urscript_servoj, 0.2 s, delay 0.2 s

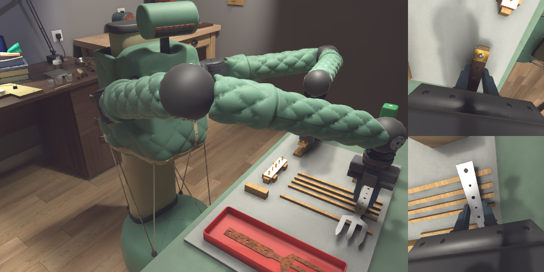R joints 115 13 -119 82 -62 72 -41, 854 63 50, -1 0 -100, 99 16 0, 28. L joints 100 59 -89 130 99 -94 -9, 579 231 72, 0 0 -100, -99 -17 0, 28. Torso joints 445. Camera 1024 -714 625, -63 60 -49, 69 72 0
servoj([2.0020, 0.2263, -2.0818, 1.4315, -1.0776, 1.2576, -0.7145]) # right
rq_move(191) # right
servoj([1.7379, 1.0342, -1.5521, 2.2726, 1.7324, -1.6347, -0.1559]) # left
rq_move(191) # left
set_torso([0.445])

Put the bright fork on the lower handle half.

servoj([2.0809, 0.2870, -2.0816, 1.6138, -1.0754, 1.2347, -0.6170]) # right
rq_move(212) # right
servoj([1.7392, 1.0335, -1.5515, 2.2723, 1.7338, -1.6363, -0.1554]) # left
rq_move(209) # left
